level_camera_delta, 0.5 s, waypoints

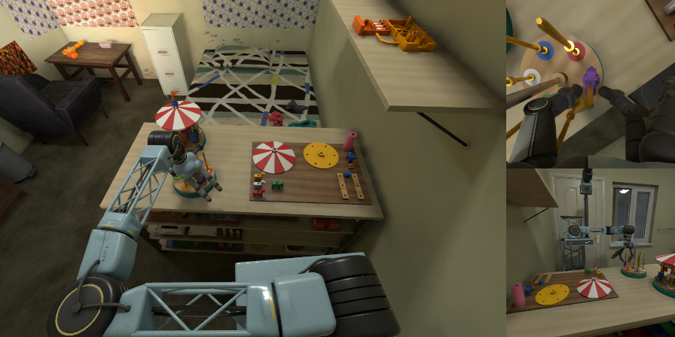R -245 781 555, 15 97 19, 71 3 -71, 29, tips 0 -27 176, 30 120 160, 0 25 178, -30 122 160. Camera 889, 0 79 61, 100 0 0

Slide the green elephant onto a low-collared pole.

R501415499499500500494t500502500i500504497m500496499r500503497
